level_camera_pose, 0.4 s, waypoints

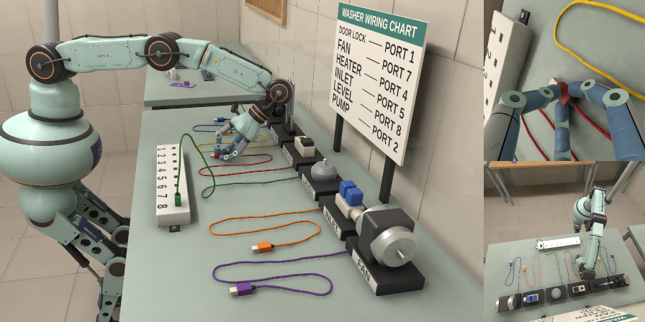R -63 521 1099, -67 74 -6, 74 67 5, 14, tips 0 -13 146, 15 5 145, -15 5 146. Base. Camera 536, 0 45 90, 100 0 0
R484630525433574494574567505014t500500500i500500500m500500500 B500500500

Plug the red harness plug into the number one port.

R484623525433574494574568505000t500502499i496502499m504501499
